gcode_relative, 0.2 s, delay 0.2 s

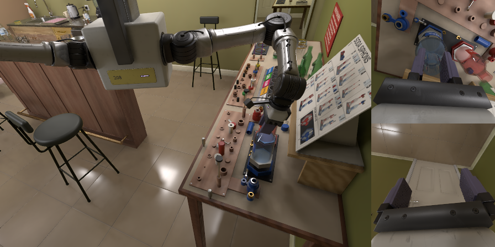R 567 -253 485, 0 0 -100, 0 100 0, 94. L 293 530 237, -2 -25 -97, -99 11 0, 30. Base. Camera 863 328 751, -75 -12 -65, -7 99 -10

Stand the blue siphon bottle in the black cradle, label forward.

T2 G91 G1 X0.8 Y0.0 Z-0.7 A0.0 B0.0 C0.0 S26.3
